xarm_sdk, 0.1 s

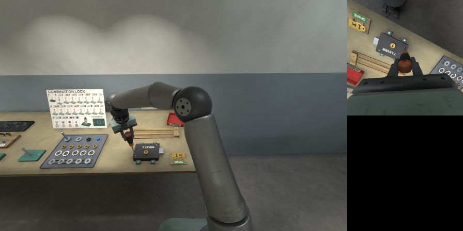R 461 394 216, -4 -3 -100, -53 85 0, 31. Camera 17 151 750, 76 1 -65, 1 -100 0
arm.set_servo_cartesian([460.8, 394.4, 215.7, -179.9, -2.7, -147.7])
arm.set_gripper_position(240)

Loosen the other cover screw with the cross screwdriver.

arm.set_servo_cartesian([460.8, 393.8, 215.7, -179.6, -2.8, -177.3])
arm.set_gripper_position(175)
